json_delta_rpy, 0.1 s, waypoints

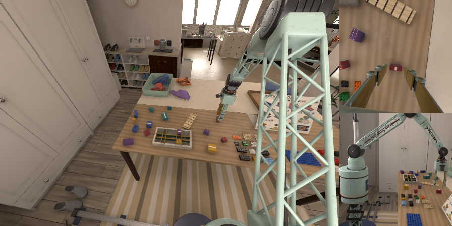R 863 -126 74, 0 0 -100, 100 -7 0, 66. Base. Camera 62 221 783, 73 10 -67, 13 -99 0

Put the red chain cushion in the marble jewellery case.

{"arm": {"position": {"x": 1.9, "y": -1.7, "z": -17.1}, "rotation": {"roll": 0.0, "pitch": -0.1, "yaw": -0.7}}, "base": {"forward": 0.0, "left": 0.5, "turn_left": 0.0}}
